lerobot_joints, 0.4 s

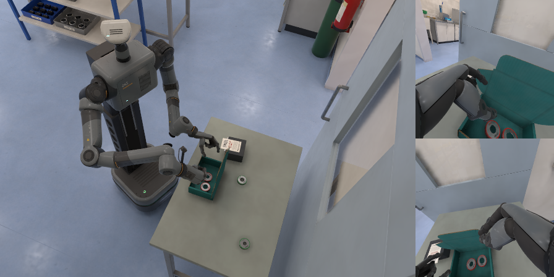R joints 49 48 -39 97 73 -57 60, 659 -55 347, -18 68 -71, 98 8 -17, 0, tips 15 37 123, 24 48 124, 6 44 69, -13 41 61. L joints -3 11 -38 106 -46 -70 131, 551 124 180, 71 -28 -65, -36 -93 1, 41, tips 17 -7 124, 27 -85 125, 6 -44 75, -13 -40 66. Torso joints 829. Base. Camera 1140 -614 1712, -36 43 -83, 71 70 5
{"right_j1.pos": 49.2, "right_j2.pos": 47.7, "right_j3.pos": -39.0, "right_j4.pos": 97.4, "right_j5.pos": 73.2, "right_j6.pos": -56.9, "right_j7.pos": 59.9, "right_grip.pos": 0, "right_thumb_x.pos": 14.6, "right_thumb_y.pos": 37.5, "right_thumb_z.pos": 122.9, "right_index_x.pos": 23.5, "right_index_y.pos": 47.6, "right_index_z.pos": 123.9, "right_middle_x.pos": 5.6, "right_middle_y.pos": 43.8, "right_middle_z.pos": 69.3, "right_ring_x.pos": -13.3, "right_ring_y.pos": 41.2, "right_ring_z.pos": 60.9, "left_j1.pos": -3.2, "left_j2.pos": 10.9, "left_j3.pos": -37.5, "left_j4.pos": 106.2, "left_j5.pos": -46.0, "left_j6.pos": -70.3, "left_j7.pos": 131.1, "left_grip.pos": 42, "left_thumb_x.pos": 17.3, "left_thumb_y.pos": -7.2, "left_thumb_z.pos": 123.7, "left_index_x.pos": 27.0, "left_index_y.pos": -85.1, "left_index_z.pos": 125.0, "left_middle_x.pos": 5.6, "left_middle_y.pos": -43.7, "left_middle_z.pos": 74.7, "left_ring_x.pos": -13.1, "left_ring_y.pos": -40.0, "left_ring_z.pos": 66.4, "t1.pos": 828.6, "forward.pos": 0.0, "left.pos": 0.0, "turn_left.pos": 0.0}

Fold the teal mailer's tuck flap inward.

{"right_j1.pos": 48.8, "right_j2.pos": 48.4, "right_j3.pos": -38.5, "right_j4.pos": 97.8, "right_j5.pos": 73.3, "right_j6.pos": -56.9, "right_j7.pos": 60.0, "right_grip.pos": 0, "right_thumb_x.pos": 15.6, "right_thumb_y.pos": 40.4, "right_thumb_z.pos": 122.0, "right_index_x.pos": 23.5, "right_index_y.pos": 49.7, "right_index_z.pos": 123.9, "right_middle_x.pos": 5.6, "right_middle_y.pos": 43.8, "right_middle_z.pos": 69.2, "right_ring_x.pos": -13.2, "right_ring_y.pos": 41.2, "right_ring_z.pos": 61.3, "left_j1.pos": -0.7, "left_j2.pos": 9.5, "left_j3.pos": -38.4, "left_j4.pos": 103.8, "left_j5.pos": -45.1, "left_j6.pos": -69.2, "left_j7.pos": 129.9, "left_grip.pos": 42, "left_thumb_x.pos": 17.5, "left_thumb_y.pos": -6.9, "left_thumb_z.pos": 123.8, "left_index_x.pos": 27.1, "left_index_y.pos": -84.5, "left_index_z.pos": 125.0, "left_middle_x.pos": 5.6, "left_middle_y.pos": -44.3, "left_middle_z.pos": 74.0, "left_ring_x.pos": -13.1, "left_ring_y.pos": -40.0, "left_ring_z.pos": 66.5, "t1.pos": 828.7, "forward.pos": -5.7, "left.pos": -0.1, "turn_left.pos": 1.8}
